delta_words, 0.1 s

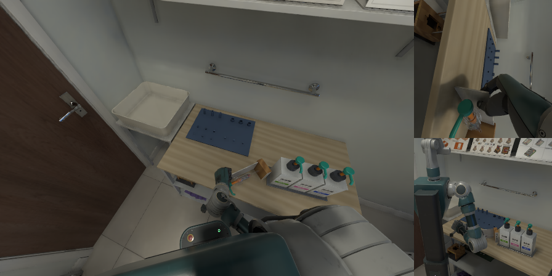R 114 693 242, 66 69 31, -42 0 91, 0, tips 16 41 124, 24 55 126, 8 55 125, -10 40 63, -21 40 57. Base. Head -12 55. Camera 762, 0 82 57, 100 0 0

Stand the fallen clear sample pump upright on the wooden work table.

R left 6 up 11 tipnear 1 tipleft 3t504531484i496484493m498487494r500500498l500500498 B500500500 E500500
